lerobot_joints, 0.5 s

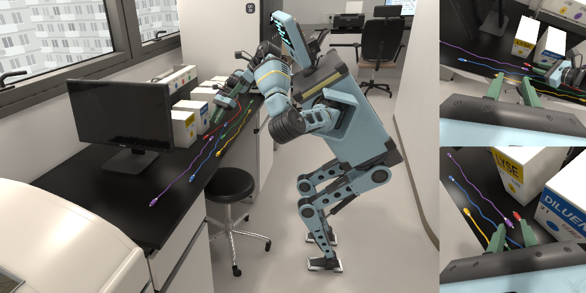R joints 124 4 -76 85 65 -67 34, 590 154 935, 45 52 -73, 76 -66 0, 33. L joints 140 61 -52 122 89 -106 53, 467 297 1117, 66 -5 -75, -8 -100 0, 38. Torso joints 275. Base. Camera 266 1514 1504, 20 -87 -45, -98 -19 -6
{"right_j1.pos": 124.5, "right_j2.pos": 3.7, "right_j3.pos": -76.0, "right_j4.pos": 84.8, "right_j5.pos": 64.9, "right_j6.pos": -66.8, "right_j7.pos": 33.8, "right_grip.pos": 30, "left_j1.pos": 140.3, "left_j2.pos": 61.5, "left_j3.pos": -51.8, "left_j4.pos": 122.3, "left_j5.pos": 88.8, "left_j6.pos": -106.4, "left_j7.pos": 53.5, "left_grip.pos": 35, "t1.pos": 275.5, "forward.pos": 0.0, "left.pos": 0.0, "turn_left.pos": 0.0}

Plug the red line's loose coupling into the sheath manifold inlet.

{"right_j1.pos": 120.9, "right_j2.pos": 0.1, "right_j3.pos": -78.1, "right_j4.pos": 74.5, "right_j5.pos": 65.6, "right_j6.pos": -57.3, "right_j7.pos": 23.2, "right_grip.pos": 30, "left_j1.pos": 140.5, "left_j2.pos": 61.4, "left_j3.pos": -51.7, "left_j4.pos": 122.1, "left_j5.pos": 88.9, "left_j6.pos": -106.5, "left_j7.pos": 53.4, "left_grip.pos": 35, "t1.pos": 274.3, "forward.pos": 0.0, "left.pos": -0.1, "turn_left.pos": 0.0}
